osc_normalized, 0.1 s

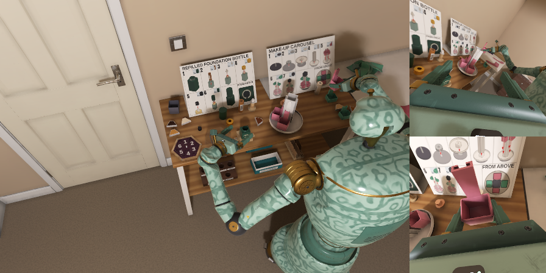R 665 -276 167, 76 22 -61, 28 -96 1, 55. L 426 361 263, 51 -86 -7, -80 -50 31, 110. Base. Camera -335 668 1338, 58 -11 -80, -25 -97 -5

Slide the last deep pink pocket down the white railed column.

[-0.067, 0.128, 0.054, -0.003, -0.002, 0.072, 0.18, 0.000, 0.000, 0.000, 0.000, 0.000, 0.000, -1.00, 0.000, 0.000, 0.000]
